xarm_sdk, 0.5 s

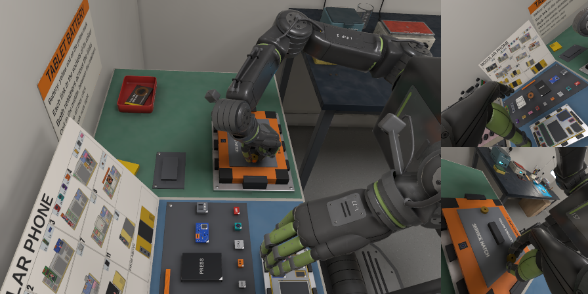R 422 -61 47, 0 0 -100, -85 -52 0, 14, tips 15 31 124, 24 59 125, 7 59 125, -10 43 56, -22 42 51. L 409 296 248, 0 0 -100, -100 0 0, 96, tips 15 12 123, 21 -106 124, 4 -106 125, -13 -107 122, -28 -104 102. Base. Camera 575 534 710, -7 -68 -73, -100 3 7
right.set_servo_cartesian([422.4, -60.7, 46.8, -179.9, 0.0, -58.6])
right.set_gripper_position(121)
right.move_thumb(15.3, 30.7, 123.7)
right.move_index(23.8, 59.3, 125.1)
right.move_middle(6.5, 59.4, 125.1)
right.move_ring(-9.8, 42.6, 55.7)
right.move_little(-22.0, 42.1, 50.9)
left.set_servo_cartesian([408.9, 296.5, 247.7, 180.0, -0.2, -90.0])
left.set_gripper_position(850)
left.move_thumb(15.1, 12.0, 123.1)
left.move_index(21.1, -105.7, 124.2)
left.move_middle(4.0, -106.2, 125.3)
left.move_ring(-12.5, -106.9, 121.5)
left.move_little(-28.1, -104.4, 102.2)
base.move(0.0, 0.0, 0.0)

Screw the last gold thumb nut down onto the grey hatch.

right.set_servo_cartesian([422.3, -60.5, 39.9, -179.9, 0.0, -58.7])
right.set_gripper_position(0)
right.move_thumb(16.4, 41.1, 120.8)
right.move_index(22.6, 53.8, 123.3)
right.move_middle(6.3, 54.3, 123.1)
right.move_ring(-10.2, 42.1, 56.0)
right.move_little(-21.5, 41.4, 51.2)
left.set_servo_cartesian([408.9, 296.4, 247.7, 179.9, -0.2, -90.0])
base.move(0.1, -0.1, 0.0)
